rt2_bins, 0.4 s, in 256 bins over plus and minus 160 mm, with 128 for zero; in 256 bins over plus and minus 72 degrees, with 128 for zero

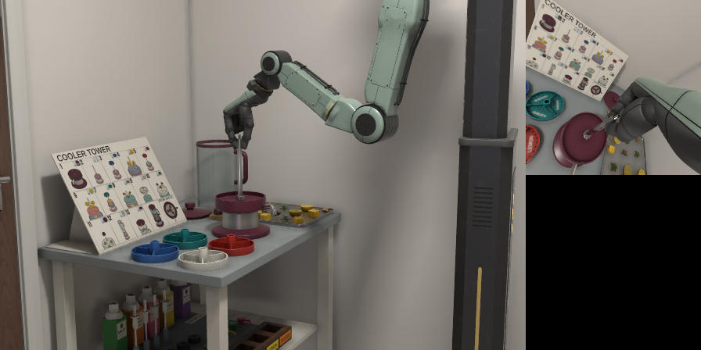R 584 -121 269, -1 1 -100, 95 -30 -1, 1, tips 19 41 148, 22 68 150, 8 53 77, -13 50 69. Camera -238 1842 548, 35 -92 -17, -93 -36 -1

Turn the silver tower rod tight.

0 128 128 128 128 128 72 255 128 128 128 128 128 128 128 128 128 128 128 128
